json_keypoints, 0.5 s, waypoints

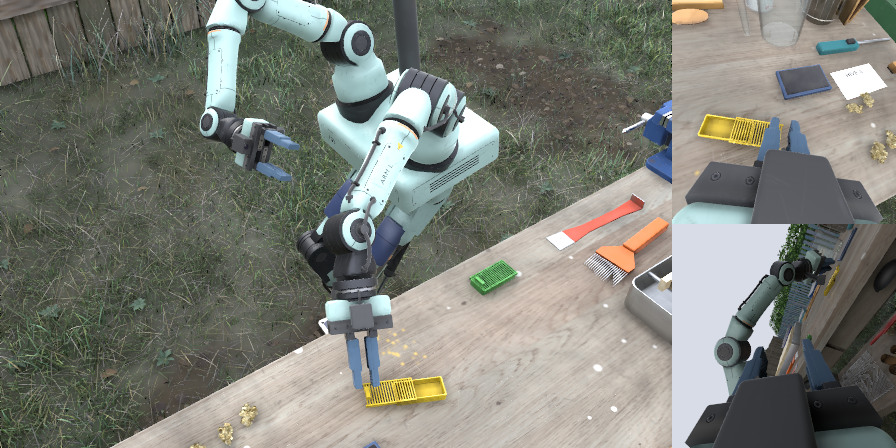R 324 197 128, -16 98 14, 45 20 -87, 52. L 454 646 56, 32 67 -67, 91 -43 0, 15. Camera 838 1157 967, -40 -61 -68, -83 55 -1
{"right": {"points": [343.0, 79.3, 112.0, 307.6, 189.5, 159.6, 339.7, 203.6, 97.1]}, "left": {"points": [415.7, 565.1, 136.2, 469.5, 638.3, 55.9, 437.7, 653.2, 55.9]}}

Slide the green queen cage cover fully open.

{"right": {"points": [343.0, 79.3, 112.0, 307.5, 189.5, 159.7, 339.7, 203.6, 97.2]}, "left": {"points": [371.3, 565.2, 164.7, 447.9, 618.3, 81.1, 387.6, 657.8, 82.0]}}
